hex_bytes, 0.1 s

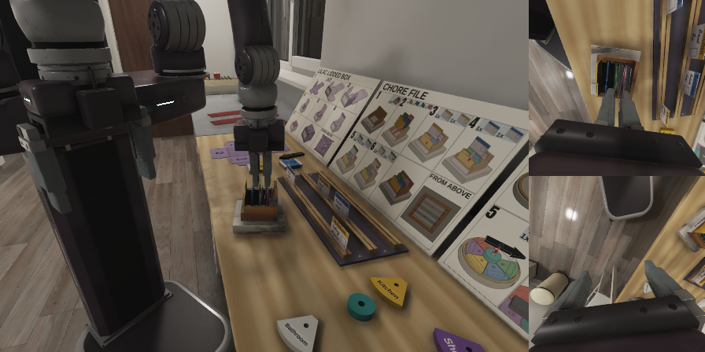R -193 161 309, 0 100 0, 62 0 79, 94. L -5 269 530, 3 100 0, 100 -3 -7, 13. Base. Camera 1140, 0 44 90, 100 0 0

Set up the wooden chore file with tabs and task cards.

80080080080080080000089E84C7E18107EB7AADC9800800800
